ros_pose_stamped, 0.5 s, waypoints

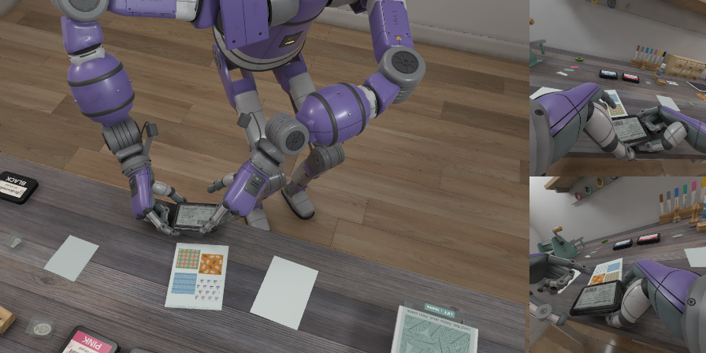R 391 -448 13, 53 58 -61, 74 -67 0, 29, tips 15 16 124, 15 75 125, 6 45 63, -10 43 55. L 422 -394 63, -37 -60 -71, -85 53 0, 59, tips 15 4 124, 15 -97 125, 6 -44 74, -10 -40 66. Camera 975 -540 878, -56 28 -78, 44 90 0
right_pose: {position: {x: 0.3908, y: -0.4477, z: 0.0134}, orientation: {x: -0.822, y: -0.364, z: -0.402, w: 0.177}}
right_gripper: {position: 0.0294}
right_thumb: {thumb_x: 0.0147, thumb_y: 0.0155, thumb_z: 0.1241}
right_index: {index_x: 0.0147, index_y: 0.0750, index_z: 0.1250}
right_middle: {middle_x: 0.0063, middle_y: 0.0448, middle_z: 0.0626}
right_ring: {ring_x: -0.0102, ring_y: 0.0431, ring_z: 0.0553}
left_pose: {position: {x: 0.4216, y: -0.3937, z: 0.0630}, orientation: {x: 0.448, y: -0.808, z: 0.186, w: 0.334}}
left_gripper: {position: 0.0590}
left_thumb: {thumb_x: 0.0150, thumb_y: 0.0035, thumb_z: 0.1241}
left_index: {index_x: 0.0147, index_y: -0.0973, index_z: 0.1249}
left_middle: {middle_x: 0.0060, middle_y: -0.0437, middle_z: 0.0738}
left_ring: {ring_x: -0.0100, ring_y: -0.0398, ring_z: 0.0658}

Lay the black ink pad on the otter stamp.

right_pose: {position: {x: 0.3681, y: -0.4830, z: 0.0139}, orientation: {x: -0.823, y: -0.360, z: -0.402, w: 0.176}}
right_gripper: {position: 0.0145}
right_thumb: {thumb_x: 0.0164, thumb_y: 0.0452, thumb_z: 0.1164}
right_index: {index_x: 0.0184, index_y: 0.0468, index_z: 0.1172}
right_middle: {middle_x: 0.0063, middle_y: 0.0448, middle_z: 0.0625}
right_ring: {ring_x: -0.0101, ring_y: 0.0432, ring_z: 0.0552}
left_pose: {position: {x: 0.4255, y: -0.3500, z: 0.1123}, orientation: {x: 0.447, y: -0.808, z: 0.185, w: 0.335}}
left_gripper: {position: 0.0587}
left_thumb: {thumb_x: 0.0152, thumb_y: 0.0034, thumb_z: 0.1242}
left_index: {index_x: 0.0148, index_y: -0.0967, index_z: 0.1250}
left_middle: {middle_x: 0.0060, middle_y: -0.0437, middle_z: 0.0737}
left_ring: {ring_x: -0.0100, ring_y: -0.0401, ring_z: 0.0653}
